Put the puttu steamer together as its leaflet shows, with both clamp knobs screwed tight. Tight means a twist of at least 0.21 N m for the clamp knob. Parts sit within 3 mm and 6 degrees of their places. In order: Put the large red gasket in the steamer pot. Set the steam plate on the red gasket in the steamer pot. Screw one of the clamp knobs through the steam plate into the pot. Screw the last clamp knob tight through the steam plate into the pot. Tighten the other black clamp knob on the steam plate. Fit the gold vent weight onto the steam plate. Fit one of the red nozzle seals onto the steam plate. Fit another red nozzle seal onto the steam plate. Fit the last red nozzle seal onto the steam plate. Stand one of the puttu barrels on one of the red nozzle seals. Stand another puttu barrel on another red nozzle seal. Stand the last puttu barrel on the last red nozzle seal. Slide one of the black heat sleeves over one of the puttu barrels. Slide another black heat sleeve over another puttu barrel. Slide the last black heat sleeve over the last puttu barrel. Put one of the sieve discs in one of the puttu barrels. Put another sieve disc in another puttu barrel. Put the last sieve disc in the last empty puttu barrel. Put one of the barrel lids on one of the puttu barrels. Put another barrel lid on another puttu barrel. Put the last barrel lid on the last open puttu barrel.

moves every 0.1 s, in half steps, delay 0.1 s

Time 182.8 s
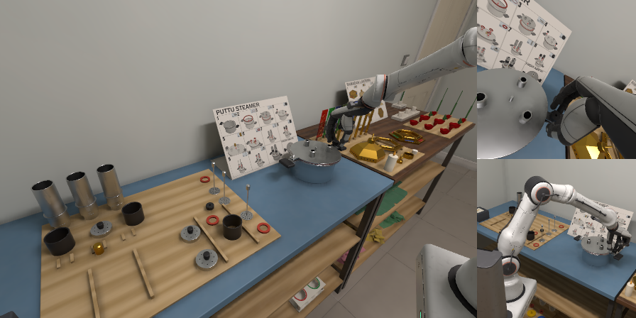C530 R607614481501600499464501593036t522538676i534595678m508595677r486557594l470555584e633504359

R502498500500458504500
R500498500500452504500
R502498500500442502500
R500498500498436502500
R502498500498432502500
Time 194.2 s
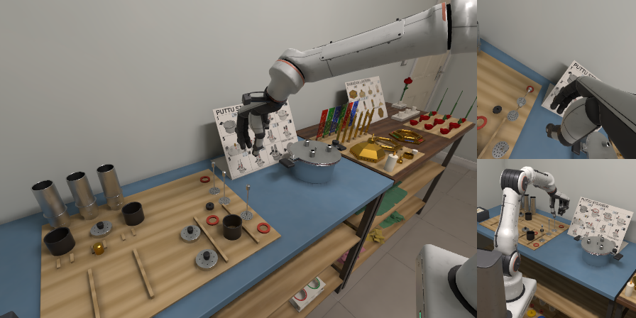C530 R507593421501600500448501585037t521538676i534595678m509595678r486557593l470555584e610501338

R438500465498452502500
R438506463498454502500
R436512461498456504500
R436520463498456504500
R438532463498456504500
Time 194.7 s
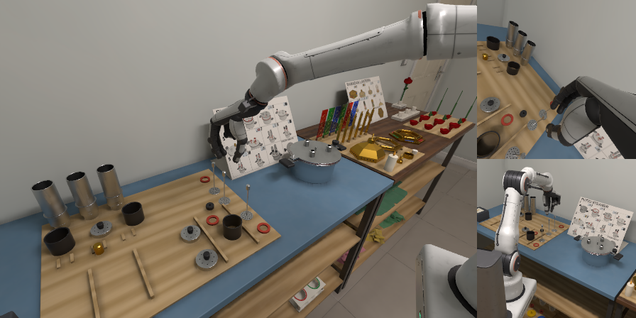C530 R489595411501600500416501555037t521538676i534595678m509595678r486557593l470555584e604504341

R440548465498456502500
R450566471498458502500
R466582480498462504500
R484584490498474504500
R496578498
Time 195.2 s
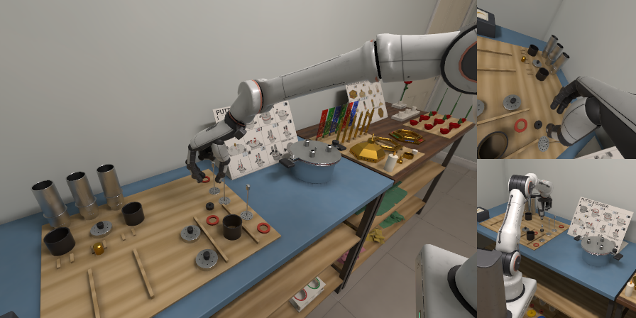C530 R476613403502600501402502519037t521538676i534595678m509595678r486557593l470555584e592513347

R502566502
R504554502498500502500
R502536502
hold
hold
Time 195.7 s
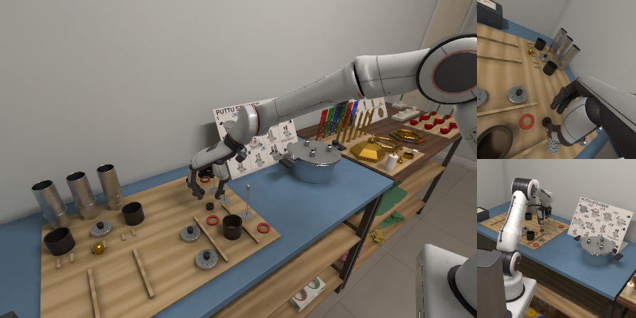C530 R475628403501600500401501516037t521538676i534595678m509595678r486557593l470555584e587518351

hold
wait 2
R502500500
R504500502
hold
R502498502
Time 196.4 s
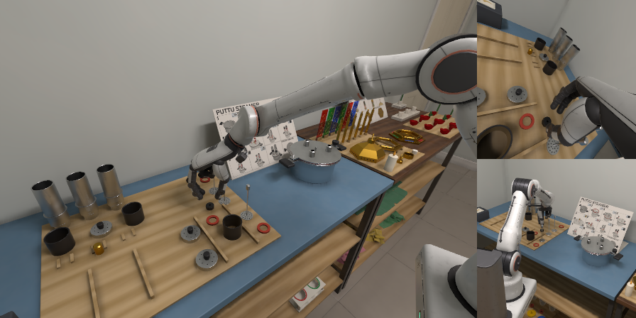C530 R476628403501600500401501516037t521538676i534595678m509595678r486557593l470555584e587518351

hold
hold
R504518500
R504540502
R504548502
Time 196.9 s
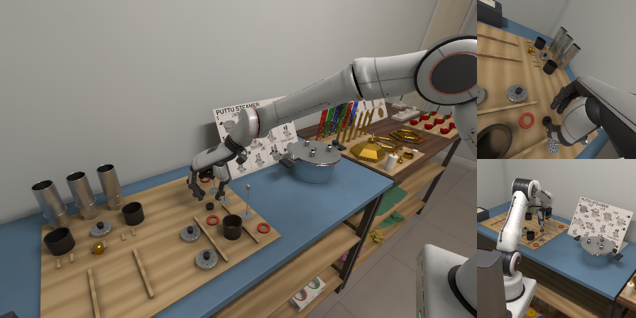C530 R476630403501600500401501516037t521538676i534595678m509595678r486557593l470555584e587519352

R502542500500500502500
R502532498
R502524500
R502510500
hold
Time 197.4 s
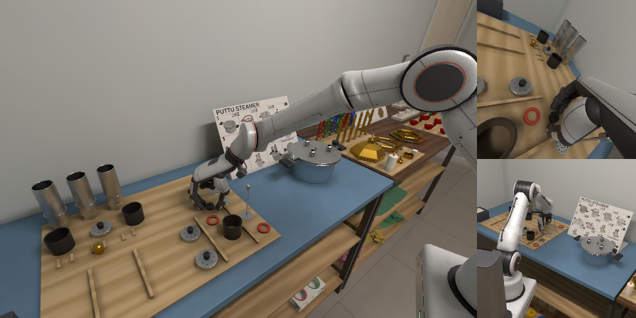C530 R476640403500600500401500516037t521538676i534595678m509595678r486557593l470555584e584522354

hold
Rt500501500i500499500m500497500
Rt500503500i500496500m500495500
hold
Ri500496500m500495500
Rt500504500i500496500m500495500
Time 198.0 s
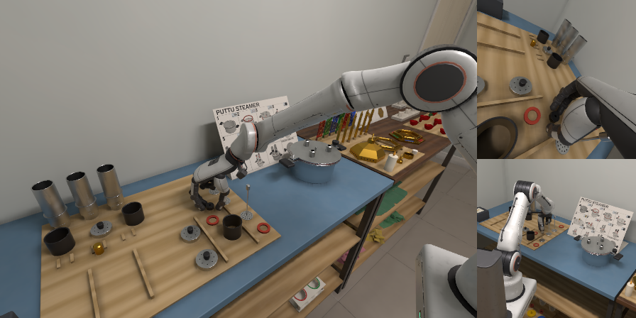C530 R476640403500600500401500516031t521539676i534592678m509591678r486557593l470555584e584522354

Ri500496500m500495500
Rt500504500i500496500m500495500
Rt500505500i500496500m500495500
Rt500506500i500496500m500495500
Rt500507500i500496500m500495500
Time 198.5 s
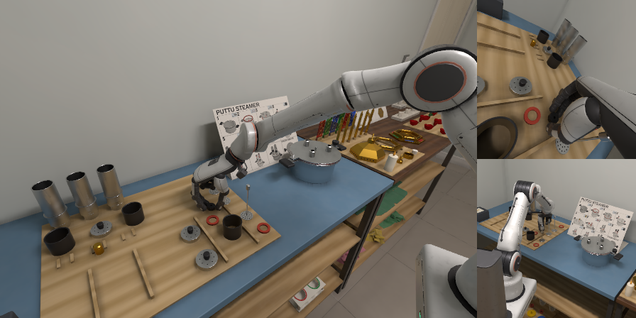C530 R476640403500600500401501516023t521540677i534586678m509583678r486557593l470555584e584522354

Rt500508499i500496500m500499500
Rt500503499i500496500
Rt500508498i499499500m500497499
Rt501512497i499498499m500494498r500500498l500501498
Rt501517496i499496498m500493497r500500496l501501496
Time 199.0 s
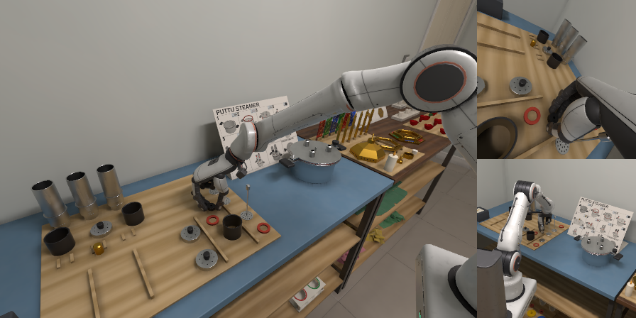C530 R476640403500600500401501516020t521541677i534583678m509581678r486557593l470555584e584522354

Rt501518496i499495498m499493497r500500496
R500498500t501517496r500500496l501501496
R500484500t501516496r500500496l501501497
R502466500i499494498r500501496l501501497
R502452500i499493498r500501496l500501497
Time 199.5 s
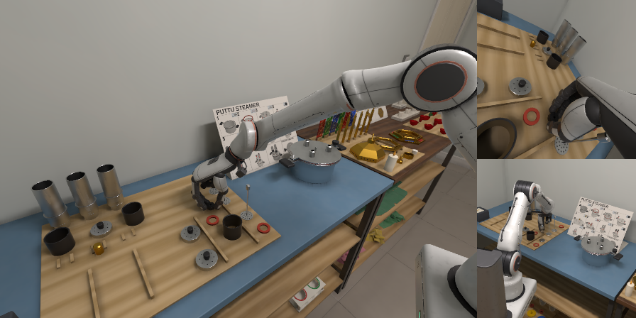C530 R476638403500600500401500516018t522543677i534584678m508581678r486557587l470557578e584522354

R502450500
R502468500r500501496l500501497
hold
Rr499501496l500501497
hold
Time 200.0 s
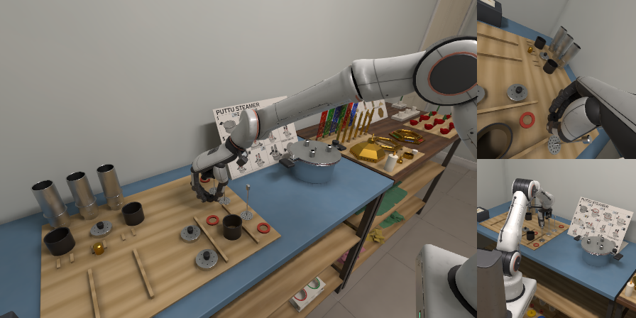C530 R476630403500600500401500516017t522543677i534584678m508581678r486559582l470559574e587519352

R502492500
R502468500r500502499
R502438500
R506414500500506500500
R512404504500512500500
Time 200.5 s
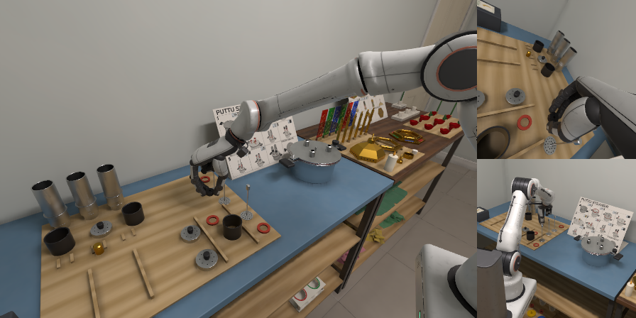C530 R476621403500600500401500517017t522543677i534584678m508581678r486561580l469559572e588517351

R524402514500518500500
R542410523500522500500
R562426535500526500500t500514497
R577446545502528498500
R585468551502530498500
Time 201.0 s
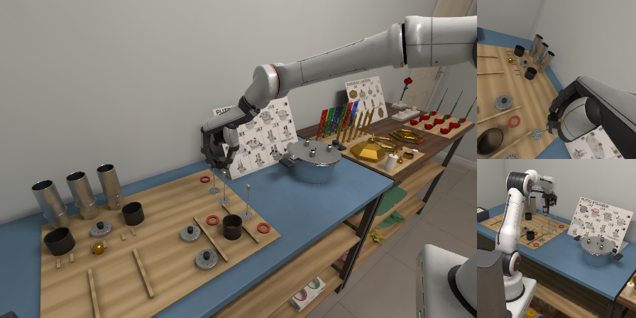C530 R486599410498600500407499537018t522543677i534583678m508581678r486561580l469559572e600507345

R589486553502532498500
R593496555500534498500
R591500553500534498500
R593502555502536498500
R593502553504536496500
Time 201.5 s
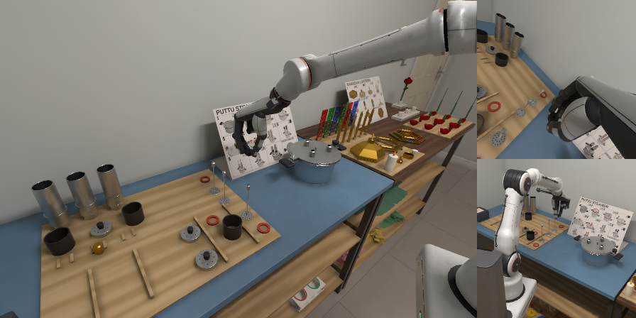C530 R510596425498600501423498564018t522543677i534583678m508581678r486561580l469559572e612501341

R591502553502534496500
R593502555502534498500
R593504555502532498500
R591504553502530496500
R591508553502528496500
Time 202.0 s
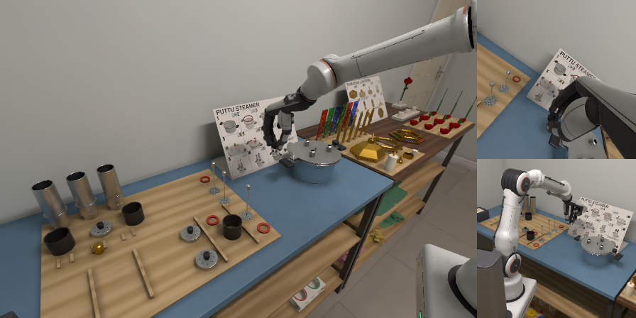C530 R535596440499600502447498585018t522543677i534583678m508581678r486561580l469559572e620498338

R587512551502524496500
R575524543502520496500t499514496
R554536531502514498500
R532544518502508498500
R514542506502504498500
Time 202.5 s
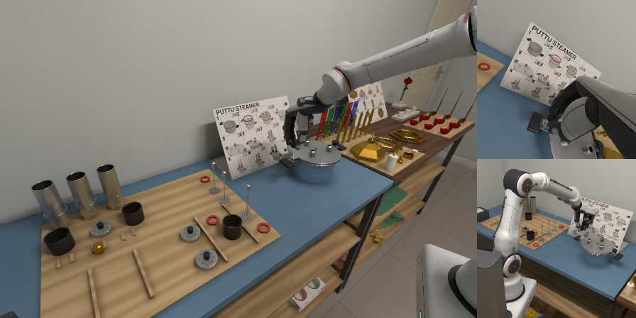C530 R553603451500600503464498593018t521543677i534583678m508581678r486561580l469559572e623498340

R504526500
hold
hold
hold
R502506502502500502500
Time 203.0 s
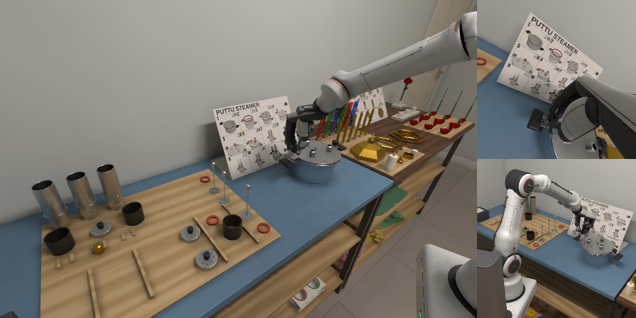C530 R554607452501600503464497593018t521543677i534583678m508581678r486561580l469559572e622499342

R504514506502500504500
R504516504
R502510500
R502508498
R502508498
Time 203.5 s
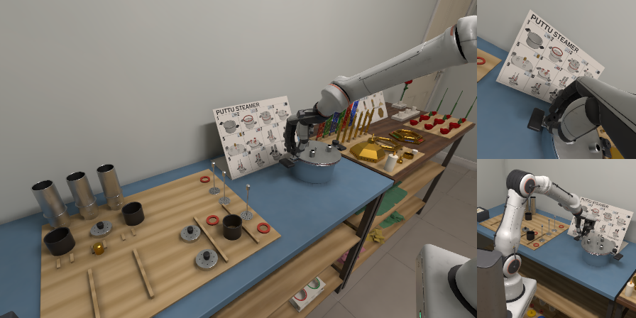C530 R554611453499600504465496593018t521543677i534583678m508581678r486561580l469559572e621500343

R502508500
R502508500
R502508498
R502508498
R502506498
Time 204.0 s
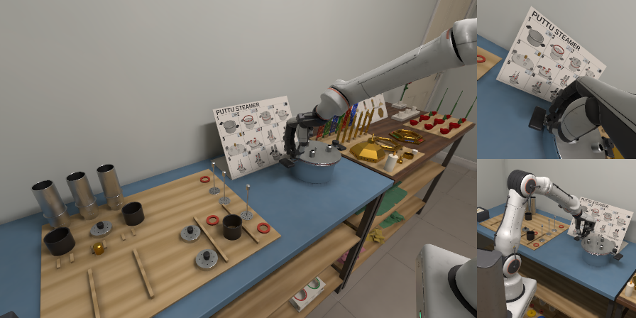C530 R554613453499600504464496593017t521544677i534583678m508581678r486561580l469559572e621500344

hold
hold
R502504498498516500500
R502504496498532500500
R502504496500544500500
R502504496500554500500
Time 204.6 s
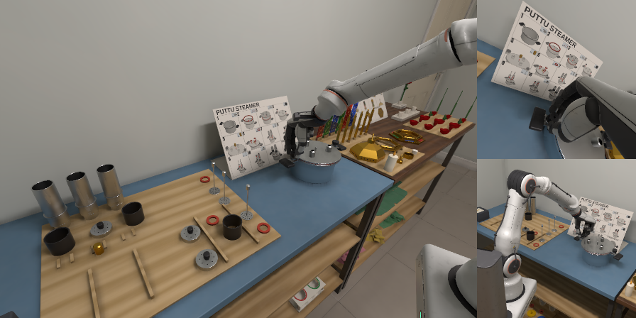C530 R554613452499600503475496597017t520544677i534583678m508581679r486561580l469559572e620500344

R502502498500566500500t502513497i498492497m500491496
R502502498500580498500
R502502498500588498500
R500502498500588498500
R500502498498588496500
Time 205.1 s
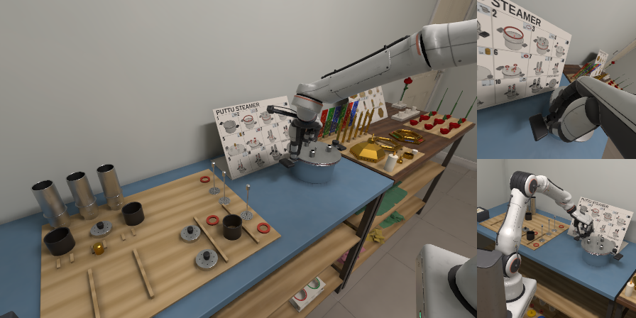C530 R555613453500600504540497591018t521543677i533583678m509581678r486561580l469559572e609505349

R500500498498588496500
R500500498498588498500
R502500498498586498500
R502500498498582498500
R500500498500576500500
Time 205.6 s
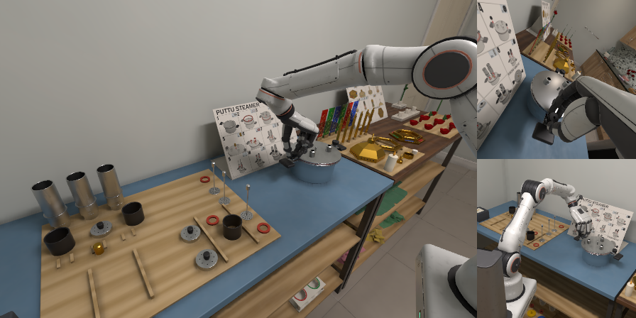C530 R555613452503600502594496533018t521543677i533583678m509581678r486561580l469559572e593521364

R502500500500568500500
R502500500498558500500
R500500500498538500500
hold
R502500498
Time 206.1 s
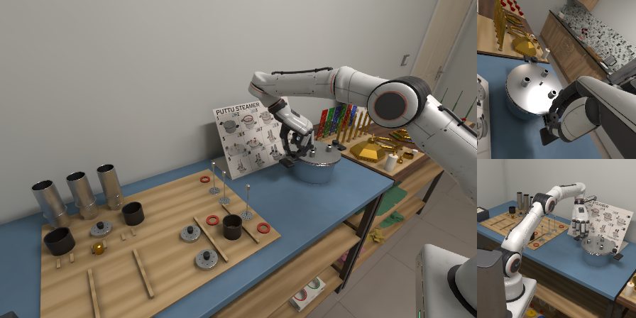C530 R555613452504600500597496476018t520543677i533583678m509581678r486561580l469559572e586540377

hold
Rt502513497i499494498m500493497
Rt501506499i500497499m500497499
Rt500499500i500501500m500501500
hold
Rt500498500i499502500m500502500
Rt500498500i500502500m500502500
Rt500497500i500504500m500504500
Rt501493499i500509500m500513499r500499502l501498505
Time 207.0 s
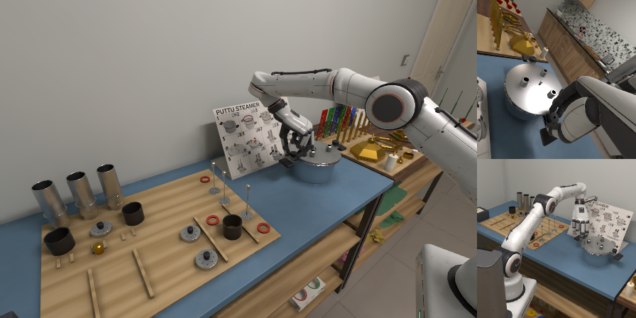C530 R555613452504600499597496475024t520540677i533586678m509584679r486561580l469559572e586541377

Rt501496499m500511499r500497509l500498504
Rt501500499i500506500r500498506l501497508
Rm500502500r500499504
R500498498500486502500r500500503l500500504
R500498498500464506500l500500503
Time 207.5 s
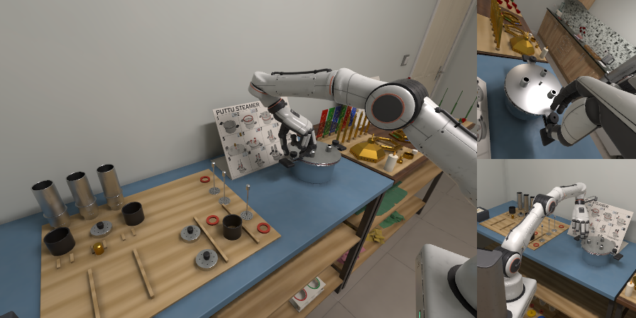C530 R555613452504600499597496477037t521537676i533595678m509595678r486558587l470556580e586541377

R498496498502452508500r500500503
R498494496502438506500r500500503l501500502
R500496496502424502500r500500503l501500502
R502496496502416500500r500500503
R502494496502412500500r500499502
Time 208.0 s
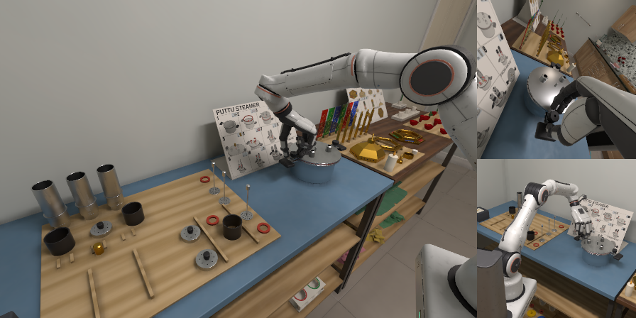C530 R554614452500600500594500533036t521537676i533595678m509595678r486558592l470556584e592523366

R502494496502410502500
R502496496502410502500
R504496498502410502500
R504496498502408502500
R504496496502406502500
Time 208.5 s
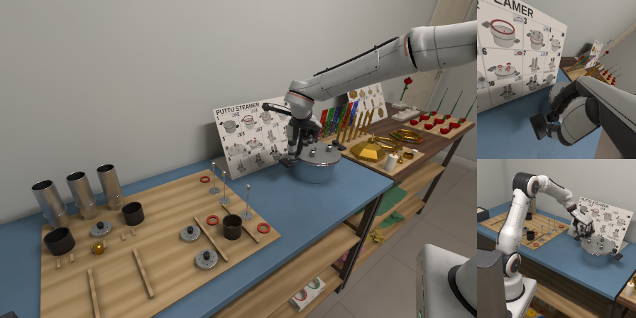C530 R554614452501600499536501593036t521538676i533595678m509595678r486557594l470556584e608506351

R504496498502420502500
R504496500502442504500
R504496500500452504500
R504496500500456502500
R502496500502462502500
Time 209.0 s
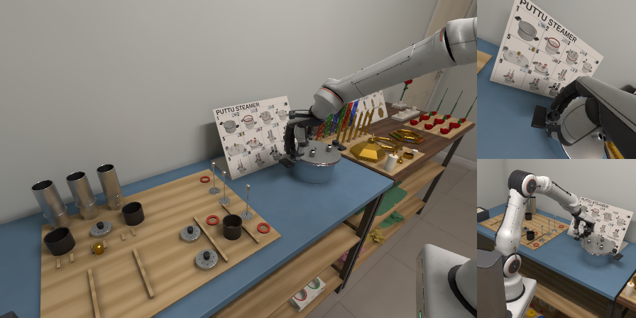C530 R555614451501600499474501596036t521538676i533595678m509595678r486557594l470556584e619501345

R502498500500466502500
R504496500500468502500
R504496502500470502500
R504498500500468502500
R502500500500466502500
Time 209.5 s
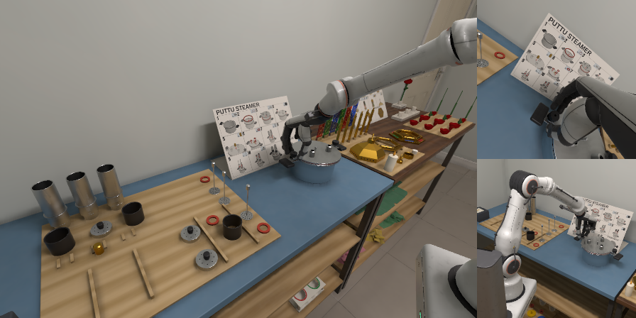C530 R555613452501600500445501583036t521538676i533595678m509595678r486557594l470556584e621501346

R502498500500466502500
R502496500498464502500
R502496500498458502500
R500498502500452502500
R502498502500446502500
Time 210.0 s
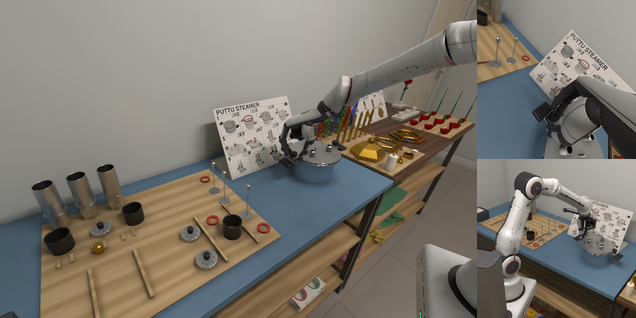C530 R555613452501600500419501558036t521538676i533595678m509595678r486557594l470556584e622502351

R502498500498436502500
R502498500498428502500
R502498502498422502500
R500498502496414500500
R502500502496414500500
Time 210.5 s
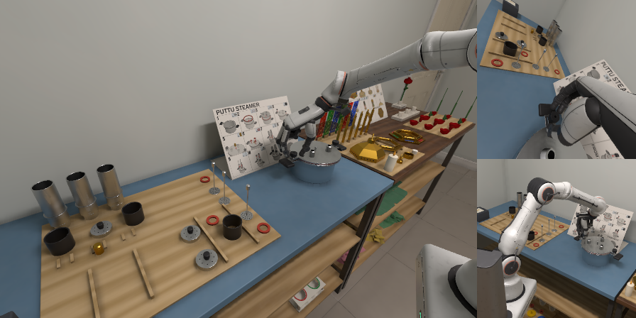C530 R555613452501600501400501496036t521538676i533595678m509595678r486557594l470556584e621510365

R502500502496420500500
R502498500496440500500
R500500498496468500500
hold
R502498498
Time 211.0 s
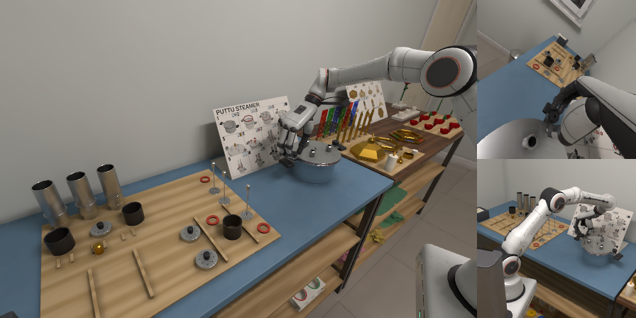C530 R555613452500600500416500445036t521538676i533595678m509595678r486557594l470556584e615524380

hold
hold
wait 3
R500498496t500504500i500497500m500496500
Rt500509500i500496500
Rt500504500i500496500m500495500
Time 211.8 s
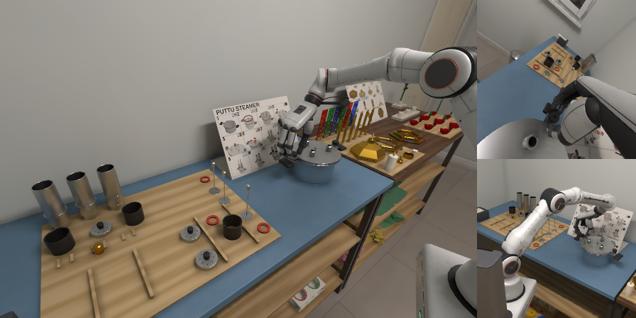C530 R555613452500600499416500445033t521539676i533593678m509593678r486557594l470556584e614524381

Rt500504500i500496500m500496500
Rt500498500i500496500m500496500
Ri500496500m500496500
Rt501505498i500499499m500498499
Rt502518495i499494498m500494497r500501496l500500497
Rt502526492i498490496m499490495r500500496l501500496
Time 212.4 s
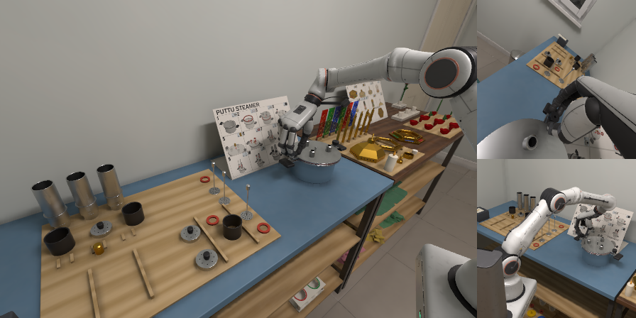C530 R555613452500600499416500445023t521543676i533587678m509587678r486557594l470556584e614524381

Rt502527491i498488496m499488495r500500496l501501496
R500498496500508500500t503530489i498487495m499486494r500500496l501501496
R500498496500530500500t503528490i498488496m500487495r500500496
R500498496500554500500t502526491m500488495r500501496l500501497
R500498496502574500500t502525491i498490497m500489495r499501496l500501497
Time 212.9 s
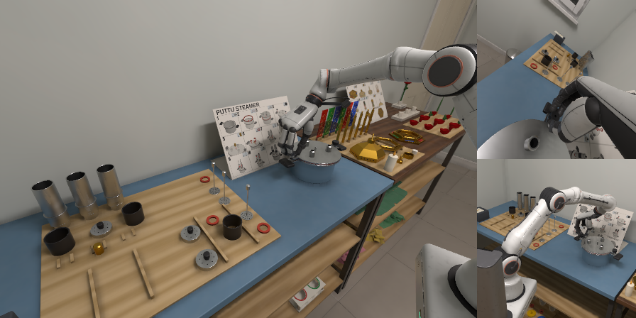C530 R555614452501600499411500454016t522548675i533585676m509585676r486557587l470557578e616522379

R500498494502586500500t502523492m499490496r499501496l500501497
R502498494502590500500t501522493i499491497r499501496l500501497
R502498494504586502500t501521493m500491496r500501497l500501497
R502498494504578502500t501520494i499492498r500502498
R502498494504570500500t501519494m500491497r500502498l500501498
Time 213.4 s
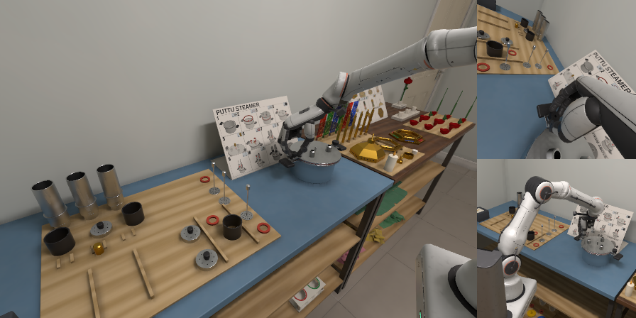C530 R555613452500600498404501528017t522548675i533585677m508586677r486559581l469559574e622507360

R502500496502558498500t501518495
R502500496502548498500t501516495r499502499
R502500496502542498500t501514495i498492497m500491496
R502500496502536498500t501513496i498493498m500492497
R502500496502532498500t500512496
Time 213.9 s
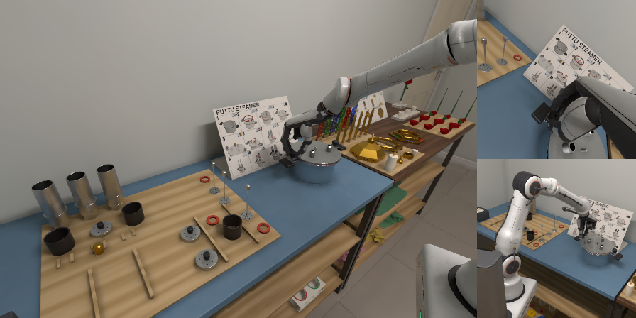C530 R555613452500600498432501574017t522548675i534586677m509587677r485561579l469560572e622501349

R502500496502530498500t500514496
R502500496502530500500
R502500496500530500500
R502500498500530498500
R502500498500534498500
